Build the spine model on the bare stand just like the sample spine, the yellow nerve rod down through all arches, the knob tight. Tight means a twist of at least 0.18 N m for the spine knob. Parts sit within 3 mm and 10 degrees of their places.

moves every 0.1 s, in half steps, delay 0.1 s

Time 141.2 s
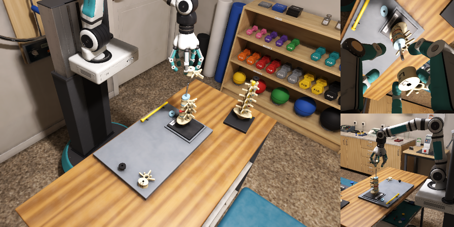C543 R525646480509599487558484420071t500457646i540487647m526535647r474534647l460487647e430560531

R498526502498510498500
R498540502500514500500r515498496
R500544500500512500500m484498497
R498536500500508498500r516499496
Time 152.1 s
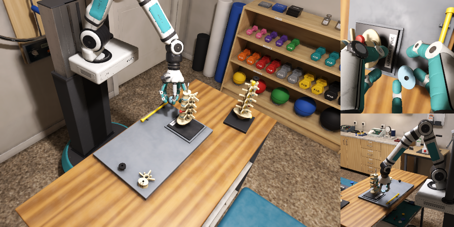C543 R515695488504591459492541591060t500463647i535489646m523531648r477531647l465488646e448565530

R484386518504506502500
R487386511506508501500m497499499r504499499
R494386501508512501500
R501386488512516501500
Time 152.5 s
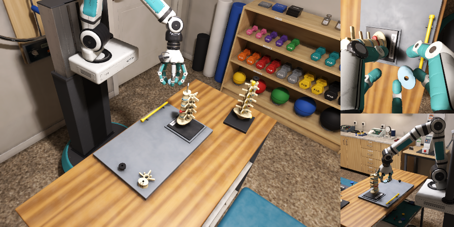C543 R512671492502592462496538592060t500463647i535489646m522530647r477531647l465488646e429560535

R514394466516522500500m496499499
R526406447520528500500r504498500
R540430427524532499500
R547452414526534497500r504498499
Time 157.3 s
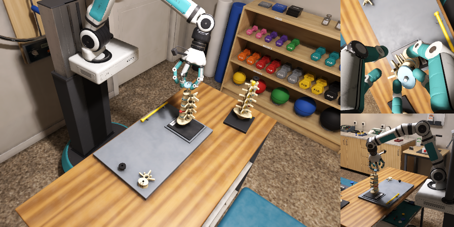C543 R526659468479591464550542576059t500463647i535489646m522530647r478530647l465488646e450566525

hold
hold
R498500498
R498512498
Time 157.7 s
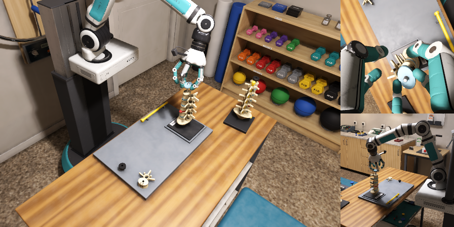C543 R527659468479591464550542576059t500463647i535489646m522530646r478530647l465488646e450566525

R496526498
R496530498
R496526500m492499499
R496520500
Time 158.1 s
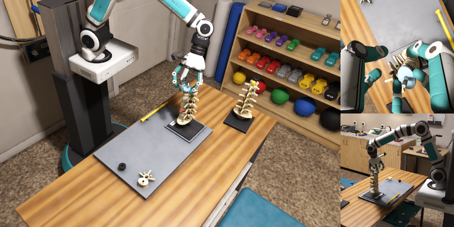C543 R527664468479591464550542576059t500463647i535489646m522530646r478530647l465488646e452567524

R498514500t500498500i502499501m493501499r507500498l498500500
R496506496t500495500i505498501m496504499r504503498l495498500
R493500495t500492499i508497500m499508498r502507498l492497500
R491494491t500490500i510497500m502512499r499511499l490497500
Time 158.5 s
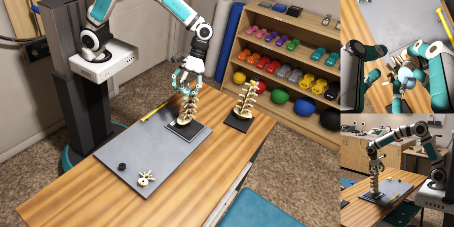C543 R526667467479591464550542576063t500460647i538488647m522532647r478532646l462488646e453568523

R491490489t500489500i511497500m505514499r495514499l489497500
R491488489t500489500i511496500m508516499r492515499l489497500
R491488489t500489500i511496500m511513500r489514500l488496500
R489488489t500490500i510497500m510506501r490507501l490496500
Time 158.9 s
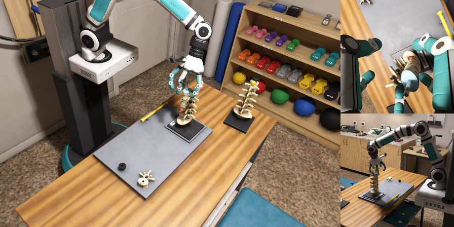C543 R525665465479591464550542576093t500446647i550484647m528547645r472547645l450484647e452567523

R491488489i507498500m507501501r493502501
R493492493r497499501
hold
Rl499500500
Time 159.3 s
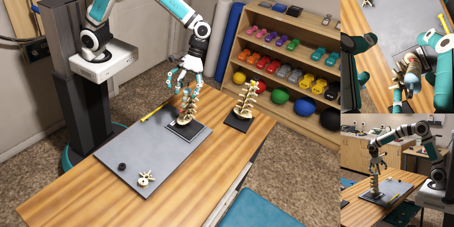C543 R524664464479591464550542576109t500438647i558481647m537551646r464551646l442481647e451567523

Rr500499500
R493496495
R481490476
R468486451
R458504428506498495500
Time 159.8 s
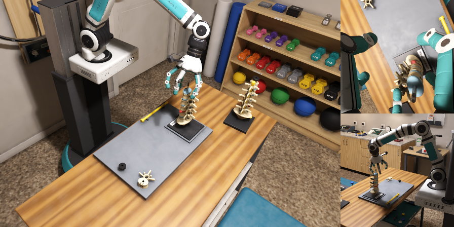C543 R522663460479591464550542576109t500438647i558481647m537551646r464550646l441481647e450567523

R454528415509496493500t500502500i499500500m499498500r501498500l502501500
R454546409511496493500t500505500i496501500m497495500r503496500l505502500
R456552408513496492500r503496500
R456552408513494492500t500505500i496501500m497496500r503496500l505502500
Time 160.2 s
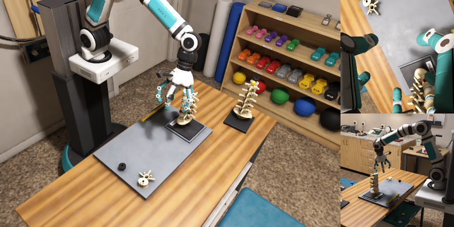C543 R513670443484594470550534580103t500441647i557481647m535548646r465548646l444482647e448567516

R456552408513494492500t500501500i499501500m499499500r501498500l502500500
R456554408513494492500t500505500i493502500m496494500r504494500l507502500
R456554408513494492500t500501500i499500500m499499500r501499500l501500500
R458554410511494493500t500502500i498501500m498498500r502498500l502501500
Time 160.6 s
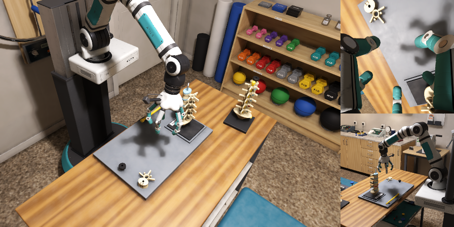C543 R504682423490598480547522585093t500446647i552483647m532544646r468544646l449483647e449572504

R458554410511494493500t500499500m500501500r499501500l498500500
R458554410513494492500
R458554410513496492500
R458554410513496492500
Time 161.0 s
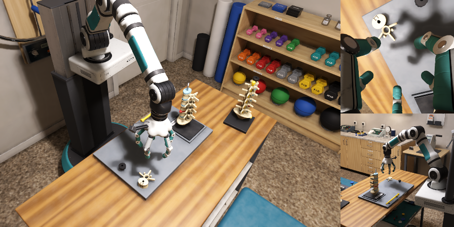C543 R495694404495599490545511589093t500445647i552483647m532544646r468544646l448484647e450581488

R458554410513494494500
R458556412511494495500
R460554416511494495500
R468542433509496495500
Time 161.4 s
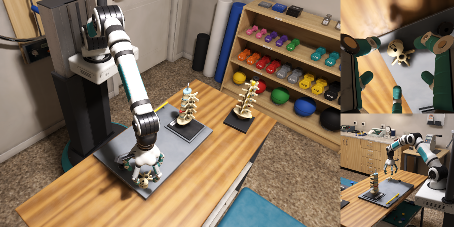C543 R487706385500600500541500591093t500445647i552483647m532544646r468544646l448484647e449598471

R477528452506498495500
R487512477502498498500
hold
R500498502
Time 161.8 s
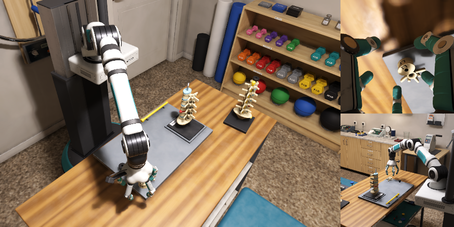C543 R483711376502600505539494592093t500445647i552483647m532544646r468544646l448484647e447612462

hold
R500502502
R502516504500502500500
R503534506500504500500
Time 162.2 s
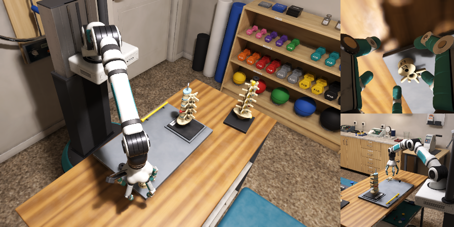C543 R483712376502600505539495592093t500445647i552483647m532544646r468544646l448484647e447612462

R501542506
R500538504
R500528502
R498518502t500502500i498500500m499499500r501499500l502500500
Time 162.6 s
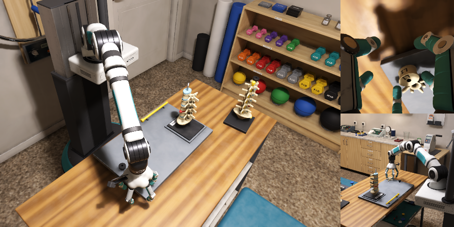C543 R483721377502600505541494591093t500445647i552483647m532544646r468544646l448484647e448616460

R498506502t500505500i495501500m497496500r503496500l505501500
Rt500509500i492502500m495493500r505493500l508502500
Rt500510500i490503500m494491500r507491500l510503500
Rt500502500i497501500m498497500r502498500l503501500
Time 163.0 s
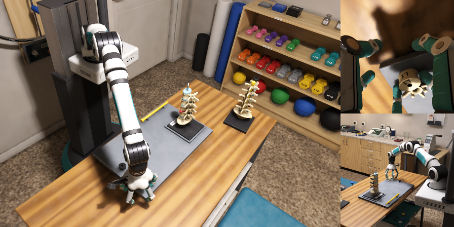C543 R483723377502600505541495591082t500452647i547485647m529540646r471540646l453485647e448617460

Rt500505499i492503498m496494499r505494499l508503498
Rt500507498i488504497m492491497r507491497l511504497
Rt500510497i486505496m491488496r509488496l514504496
Rt500510498i487504497m489488496r511488496l513504497
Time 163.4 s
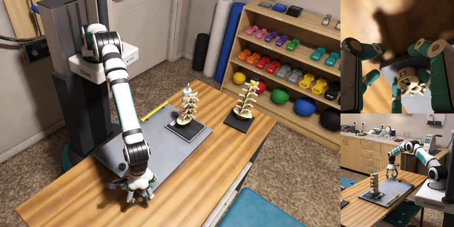C543 R483723377502600505541495591067t500459645i536488645m526532645r473532646l463488645e448617460

Rt500508499r511491497l509503498
Rt500495502i509497503m499506502r501505502l491497503
Rm501508503r500508503
Rm500509503r500509503
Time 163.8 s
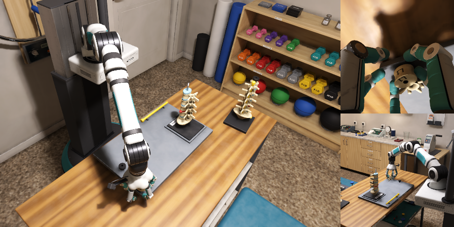C543 R483723377502600505541495591060t500464645i532490645m527528645r473528646l468490644e448617460

Rt500497501m497507501r502507501
Rm496505501r503505501
Rr503503499
Rm497501500
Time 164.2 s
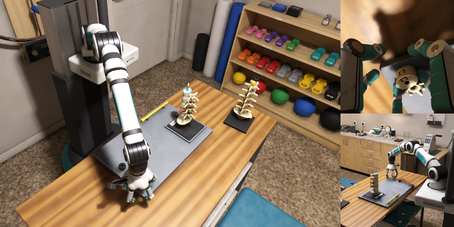C543 R483723377502600505541495591072t500459647i539487646m525537648r474537648l461487646e448617460

R500496502m497499499r503499499
R500490502m497498499
R500474502m497497499r503497500
R501454508500504500500m497497499
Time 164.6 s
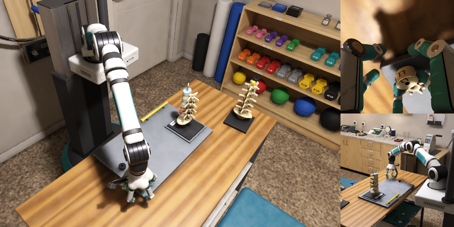C543 R484721377502600505541495591072t500458647i539487646m525537648r475537647l461487646e448617460

R505436528500514500500m497497499r504496499
R512426549502524500500m497497499
R520426570502536498500r504497499
R525432584502544498500
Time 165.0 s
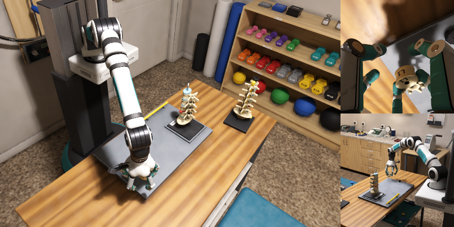C543 R485708384503600505552494585069t500458647i539487646m525535647r475534647l461487646e447606465

R526436590504546498500m496498499
R528438589504546498500r503498499
R528440587504546498500
R528440589504546498500m496498499
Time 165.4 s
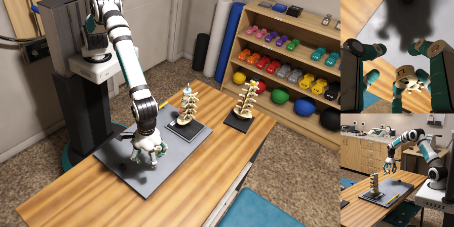C543 R492695402507600504578492562067t500458647i539487646m525534647r475533647l461487646e446588478

R528440589504546498500
R530440589504544498500m496498499r504500499
R530442587502544498500
R532442587502544498500
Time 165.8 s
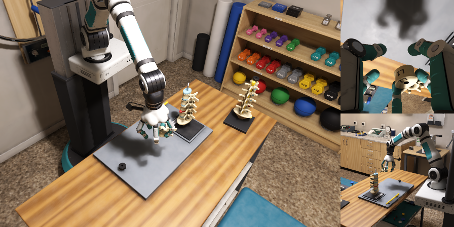C543 R498683421510599503594490533067t500458647i539487646m525533646r475533646l461487646e444575494

R532442589502544498500
R532442587502544498500
R534442587502544496500m495499499
R534442587502544496500
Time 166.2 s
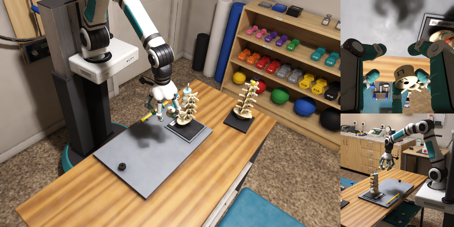C543 R505671439512599499599488501067t500458647i539487646m525533646r475533646l461487646e440567509

R536442587502544498500m495500499r504500499
R536442587502542498500r504501500
R538444584502542496500
R538444584500544496500r505500500
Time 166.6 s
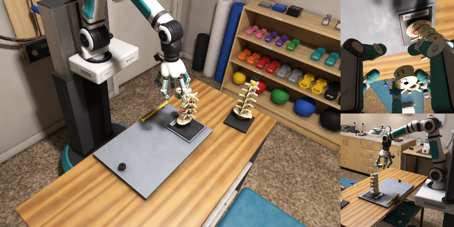C543 R514659458513599495594486470067t500458647i539487646m524533646r475534646l461487646e434562522

R537444582500542498500
R535448577500540498500
R527460559502532498500
R518472538502522498500m496500500
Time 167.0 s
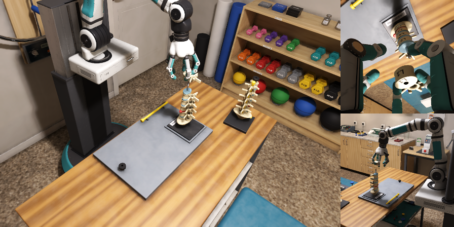C543 R522648474512599490581484443067t500458647i539487646m524533646r475534647l461487646e429560530

R508484517
R501494506500502498500r506499499
hold
hold
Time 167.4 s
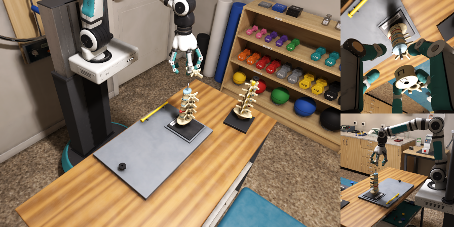C543 R524646478513599489577484438068t500458647i539487646m525534647r476534647l461487646e429560531

R498500498
R500518496
R499536494500502498500m495499499
R499544494498502496500r505498498
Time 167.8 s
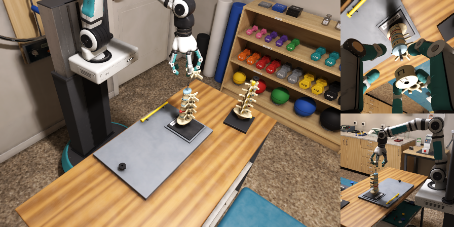C543 R524648478513599489577483438068t500458647i539487646m525534647r476534647l461487646e429560531

R500542496
R498530498
R498520498
R498510498m495498498
